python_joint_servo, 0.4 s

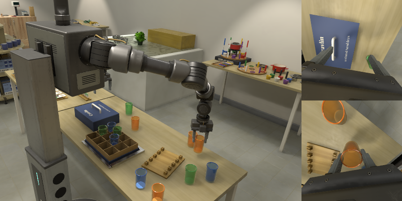R joints 76 50 -116 69 -52 4 -106, 513 -506 919, 1 0 -100, 62 -78 0, 54. L joints 90 37 -123 108 -59 -9 -122, 459 281 996, 0 0 -100, 98 -18 0, 110. Torso joints 933. Base. Camera -519 -1025 1654, 69 59 -41, 67 -74 4
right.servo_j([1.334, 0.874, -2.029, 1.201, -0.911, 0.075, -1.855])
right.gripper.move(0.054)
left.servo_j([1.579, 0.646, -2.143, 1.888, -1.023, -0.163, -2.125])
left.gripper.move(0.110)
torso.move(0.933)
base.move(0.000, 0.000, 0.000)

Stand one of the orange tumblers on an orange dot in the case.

right.servo_j([1.341, 0.927, -1.966, 1.661, -0.994, -0.179, -1.536])
right.gripper.move(0.044)
left.servo_j([1.578, 0.647, -2.143, 1.890, -1.022, -0.164, -2.124])
